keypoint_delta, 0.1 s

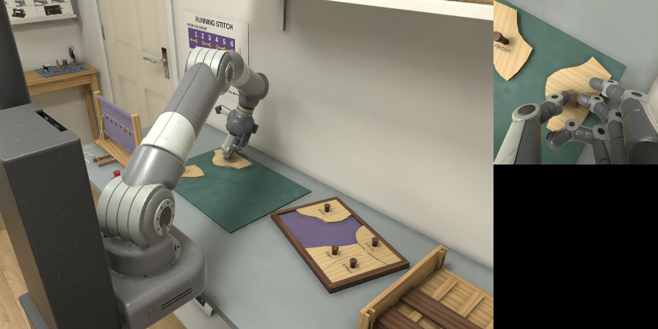R -68 691 1372, -31 94 15, 42 0 91, 12, tips 0 -22 176, 30 33 178, 0 13 174, -30 -25 119. Camera 733, -1 48 88, 100 1 0

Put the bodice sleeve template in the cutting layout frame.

R500482500505500511495500490t500512496i500500500m500487494r500500499
